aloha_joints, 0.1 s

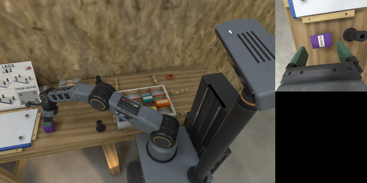R joints 30 59 55 16 49 -43, 654 -305 103, 37 2 -93, 6 -100 0, 87. Torso joints 491. Base. Camera 257 387 957, -13 -67 -73, -98 20 -1
[0.531, 1.037, 0.957, 0.275, 0.849, -0.748, 0.92, 0.491, 0.000, 0.000, 0.000]

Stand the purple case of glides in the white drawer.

[0.530, 1.043, 0.955, 0.278, 0.840, -0.750, 0.92, 0.491, 0.000, 0.000, 0.000]
